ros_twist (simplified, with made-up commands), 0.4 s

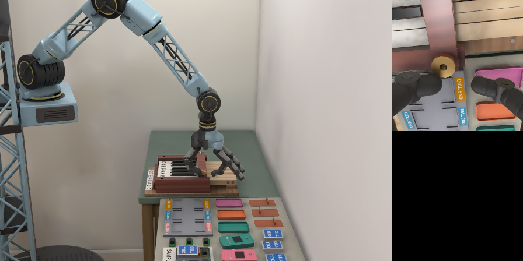R 585 -424 89, -1 0 -100, 90 -43 -1, 33, tips 0 -30 158, 30 124 157, 0 26 160, -30 124 157. Camera 8 -2009 833, 30 90 -32, 95 -32 0

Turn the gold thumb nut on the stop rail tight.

twist: {linear: {x: 0.033, y: 0.061, z: -0.001}, angular: {x: 0.00, y: -0.01, z: 0.15}}
gripper: {position: 0.023}
thumb: {thumb_x: 0.000, thumb_y: 0.003, thumb_z: -0.002}
index: {index_x: 0.000, index_y: 0.000, index_z: 0.000}
middle: {middle_x: 0.000, middle_y: 0.000, middle_z: 0.000}
ring: {ring_x: 0.000, ring_y: 0.000, ring_z: 0.000}
